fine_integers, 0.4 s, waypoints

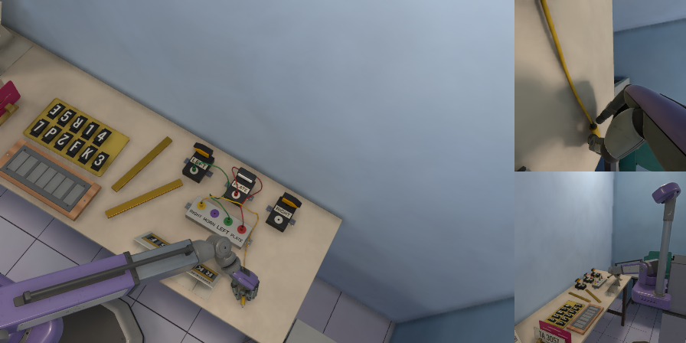R 476 -503 16, -59 -28 -75, 43 -90 0, 6, tips 15 30 122, 15 66 123, 7 36 87, -8 32 78, -18 32 71. Camera 186 -455 1504, 43 8 -90, 48 -86 15
47555,-50279,1554,27392,6134,-10254,565,1475,3019,12152,1526,6554,12266,652,3614,8715,-848,3188,7850,-1838,3228,7070

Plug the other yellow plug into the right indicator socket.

47558,-50290,1238,27394,6142,-10232,0,1493,3466,12151,1626,6054,12166,652,3619,8728,-848,3180,7807,-1788,3288,7102
